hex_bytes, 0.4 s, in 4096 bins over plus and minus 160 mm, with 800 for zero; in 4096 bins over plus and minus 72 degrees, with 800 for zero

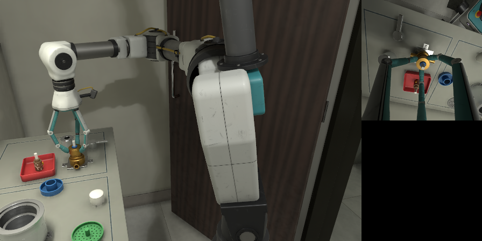R -342 490 806, -1 100 0, 3 0 -100, 32, tips 0 -19 199, 21 11 198, -22 12 198. Base. Camera 548, 0 44 90, 100 0 0

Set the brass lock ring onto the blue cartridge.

80680A7F8803806AB5CE380074F82E93886585B6EF87284E800800800
